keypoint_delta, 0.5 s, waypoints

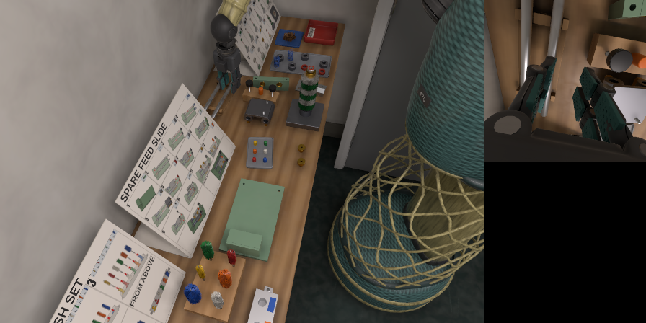R -91 931 1008, 1 100 -1, 89 -1 -46, 36. Base. Camera 1021, -4 82 58, 100 5 0

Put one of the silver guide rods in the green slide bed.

R496507549497500495502501507 B500500500
